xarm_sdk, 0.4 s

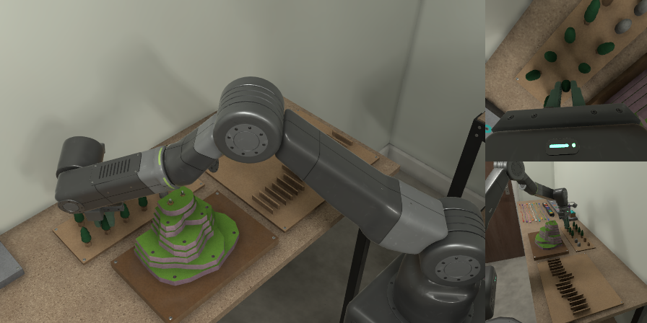R 651 360 43, 16 -13 -98, -64 -77 0, 18. Base. Camera -143 697 972, 53 -50 -68, -69 -72 -1
arm.set_servo_cartesian([650.8, 360.1, 42.9, 179.8, -11.8, -39.9])
arm.set_gripper_position(140)
base.move(0.0, 0.0, 0.0)

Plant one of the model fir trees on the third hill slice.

arm.set_servo_cartesian([639.5, 358.6, 92.2, 179.6, -11.8, -42.9])
arm.set_gripper_position(119)
